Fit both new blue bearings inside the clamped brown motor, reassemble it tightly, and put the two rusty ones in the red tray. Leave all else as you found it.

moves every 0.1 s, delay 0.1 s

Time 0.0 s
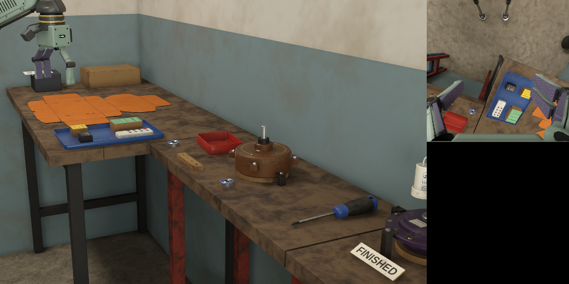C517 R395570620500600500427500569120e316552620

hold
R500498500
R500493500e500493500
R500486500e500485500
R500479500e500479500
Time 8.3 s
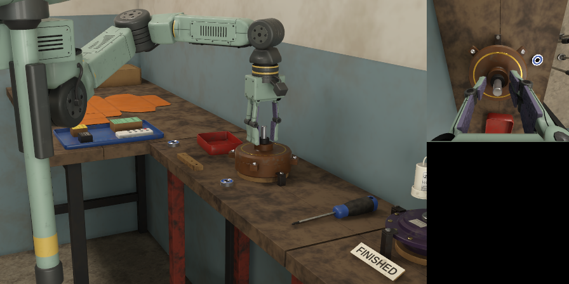C517 R529596586500600500410500457044e448537624

R500500500500500500462
hold
hold
hold
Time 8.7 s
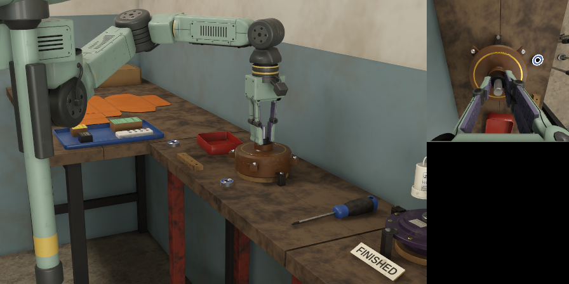C517 R530596586500600500410500457025e448537624

hold
hold
hold
R500489500
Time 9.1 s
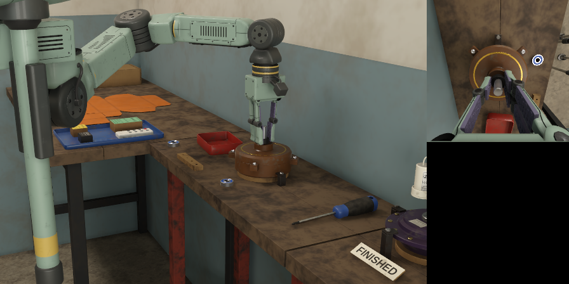C517 R530596586500600500410500457025e448537624

R500478500
R499473500
R499473498
R497477490
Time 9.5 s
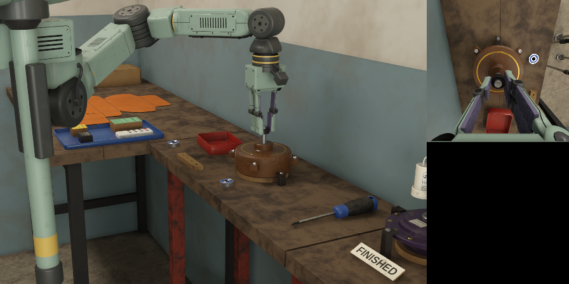C517 R529589586500600500410500457025e447534623

R494482479
R489494466e509505498
R486505456e512510499
R485513452e514505495
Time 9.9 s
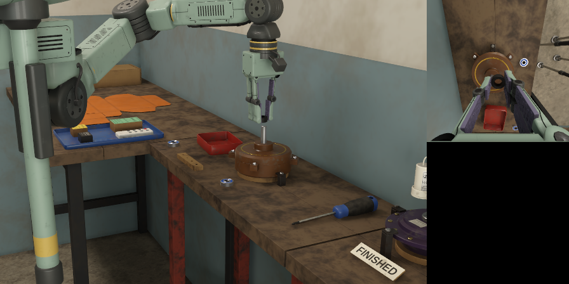C517 R527581577501600500410501457025e449532621

R485516453
R486525458
R489535466
R493543478
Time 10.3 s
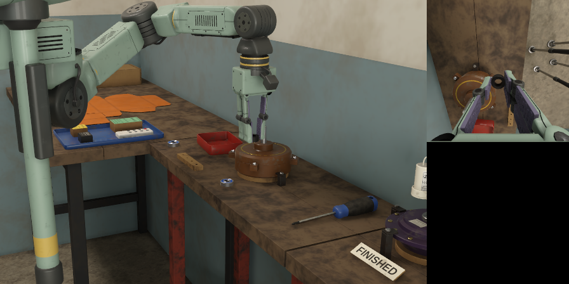C517 R520589557500600501410501457025e455533619

R496546488
R498543495
R499536499
R500527500
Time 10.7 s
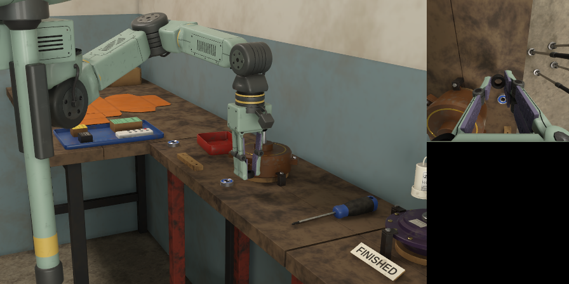C517 R518608550500600500410500457025e460540619

R500518500500500500519
R500509500
R500503501
hold
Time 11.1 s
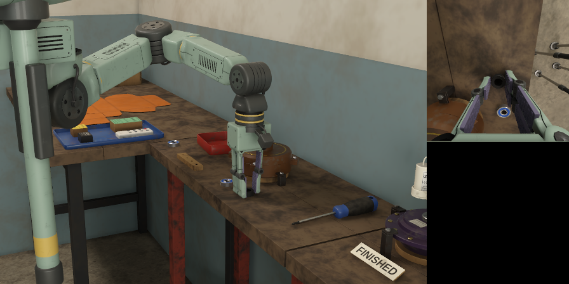C517 R518617550500600500410500457031e461544619

hold
hold
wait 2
R500487500
R501473500
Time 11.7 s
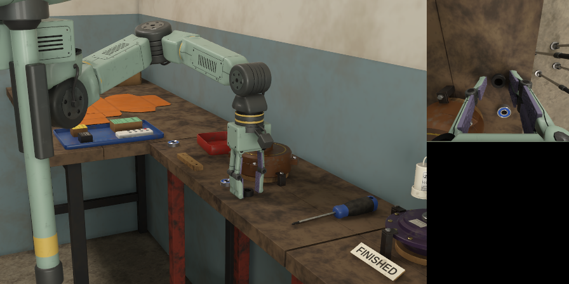C517 R518617551500600500410500457044e461544619

R503462499500501500500
R506460496500505500500
R518466491500518500500
R530478485500531500500
